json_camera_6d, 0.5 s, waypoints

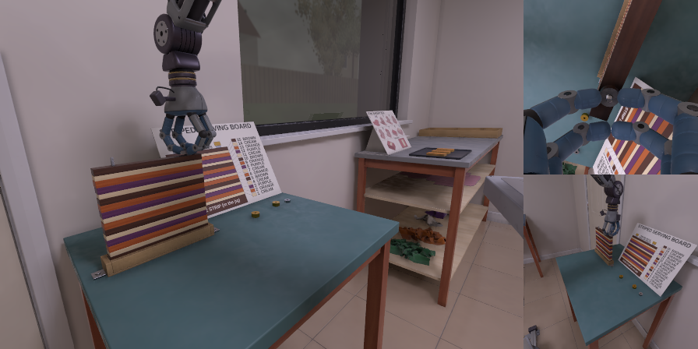R -169 -49 605, 4 98 22, -91 -5 40, 15, tips 19 -16 131, 18 14 131, -18 8 128, -18 -8 128. Base. Camera 1132, -4 -97 -23
{"arm": {"position": [-0.169, -0.049, 0.605], "rotation": [-0.405, 0.216, -0.889, -0.913, -0.049, 0.404], "gripper": 0.015, "thumb": [0.019, -0.016, 0.131], "index": [0.018, 0.014, 0.131], "middle": [-0.018, 0.008, 0.128], "ring": [-0.018, -0.008, 0.128]}, "base": [0.000, 0.000, 0.000]}

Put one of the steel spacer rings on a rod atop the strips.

{"arm": {"position": [-0.168, -0.045, 0.606], "rotation": [-0.380, 0.217, -0.899, -0.924, -0.043, 0.381], "gripper": 0.000, "thumb": [0.019, -0.013, 0.129], "index": [0.018, 0.008, 0.128], "middle": [-0.018, 0.008, 0.127], "ring": [-0.018, -0.008, 0.128]}, "base": [0.000, 0.000, 0.000]}
